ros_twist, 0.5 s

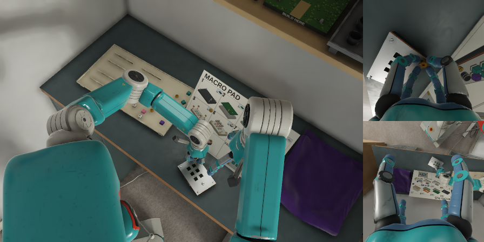R 419 35 559, 0 0 -100, -1 100 0, 126, tips 0 -73 123, 72 0 123, 0 72 123, -72 0 123. L 422 276 38, 0 0 -100, -25 97 0, 21, tips 0 17 123, 17 0 123, 0 -17 123, -17 0 124. Base. Camera 194 -184 1245, 15 46 -88, 97 -25 4

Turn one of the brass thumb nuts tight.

right_twist: {linear: {x: 0.000, y: 0.000, z: 0.000}, angular: {x: 0.00, y: 0.00, z: 0.00}}
right_gripper: {position: 0.126}
right_thumb: {thumb_x: 0.000, thumb_y: 0.000, thumb_z: 0.000}
right_index: {index_x: 0.000, index_y: 0.000, index_z: 0.000}
right_middle: {middle_x: 0.000, middle_y: 0.000, middle_z: 0.000}
right_ring: {ring_x: 0.000, ring_y: 0.000, ring_z: 0.000}
left_twist: {linear: {x: 0.000, y: -0.002, z: 0.001}, angular: {x: 0.00, y: 0.00, z: 0.00}}
left_gripper: {position: 0.000}
left_thumb: {thumb_x: 0.000, thumb_y: -0.028, thumb_z: -0.010}
left_index: {index_x: -0.038, index_y: 0.000, index_z: -0.015}
left_middle: {middle_x: 0.000, middle_y: 0.040, middle_z: -0.015}
left_ring: {ring_x: 0.041, ring_y: 0.000, ring_z: -0.016}
cmd_vel: {linear: {x: 0.000, y: 0.000}, angular: {z: 0.000}}
